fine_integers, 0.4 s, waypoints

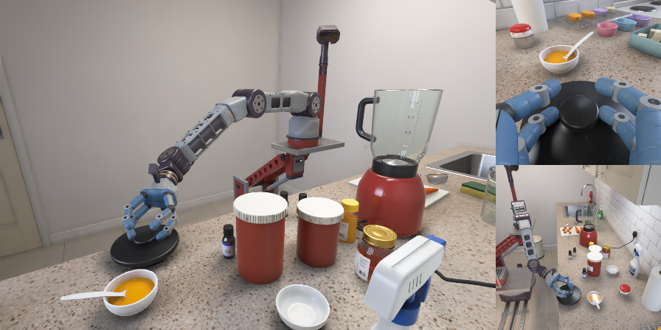R 630 -873 58, 77 -53 -35, -57 -82 0, 36, tips 18 -26 146, 18 26 146, -18 31 148, -18 -31 148. Base. Camera 1187 -944 366, -81 51 -29, 53 85 -1
63007,-87313,5826,22255,-7028,15493,3642,1845,-2610,14633,1842,2631,14645,-1842,3114,14770,-1842,-3096,14776,0,0,0

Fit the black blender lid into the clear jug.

63004,-87322,10215,22253,-7025,15494,3647,1845,-2636,14639,1842,2667,14653,-1842,1652,14411,-1842,-1623,14359,0,-23,0
